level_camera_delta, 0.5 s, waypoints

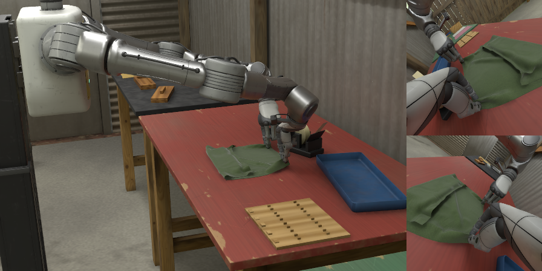R 231 645 1747, 0 100 0, -19 0 98, 0, tips 18 44 133, 19 58 134, 7 49 68, -11 47 60. L 196 664 1947, 0 100 0, -19 0 98, 0, tips 17 -39 134, 18 -60 135, 6 -47 81, -11 -44 72. Base. Camera 680, -1 31 95, 100 4 0

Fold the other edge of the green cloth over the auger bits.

R500500500t503528487i504474486m500500500r500499500 L495491501500500500500t501493500i501508500m500500500r500501499 B500500500
